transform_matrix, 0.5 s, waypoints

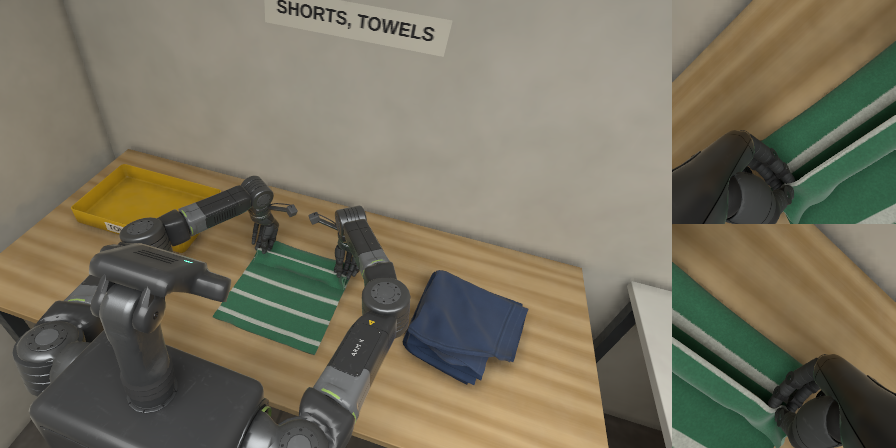R 625 -107 39, -47 -1 -88, 88 1 -47, 0, tips 15 49 121, 26 57 125, 4 59 126, -13 52 122, -27 53 109. L 623 131 39, -47 0 -88, -88 -1 47, 0, tips 15 -47 121, 20 -60 126, 4 -57 125, -12 -51 122, -28 -54 109. Base. Camera -166 -300 1010, 70 19 -69, 33 -94 8
right matrix: -0.010 0.885 -0.466 0.625 1.000 0.006 -0.009 -0.107 -0.005 -0.466 -0.885 0.039; gripper: 0.000; thumb: 0.015 0.049 0.121; index: 0.026 0.057 0.125; middle: 0.004 0.059 0.126; ring: -0.013 0.052 0.122; little: -0.027 0.053 0.109
left matrix: 0.008 -0.881 -0.474 0.623 -1.000 -0.008 -0.002 0.131 -0.002 0.474 -0.881 0.039; gripper: 0.000; thumb: 0.015 -0.047 0.121; index: 0.020 -0.060 0.126; middle: 0.004 -0.057 0.125; ring: -0.012 -0.051 0.122; little: -0.028 -0.054 0.109
base: 0.000 0.000 0.000

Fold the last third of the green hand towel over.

right matrix: -0.011 0.961 -0.276 0.632 1.000 0.009 -0.007 -0.109 -0.005 -0.276 -0.961 0.031; thumb: 0.021 0.076 0.104; index: 0.020 0.037 0.116; middle: 0.004 0.047 0.120; ring: -0.013 0.053 0.122; little: -0.027 0.054 0.109
left matrix: 0.007 -0.960 -0.280 0.629 -1.000 -0.006 -0.002 0.133 0.000 0.280 -0.960 0.031; thumb: 0.020 -0.077 0.103; index: 0.020 -0.038 0.116; middle: 0.005 -0.045 0.120
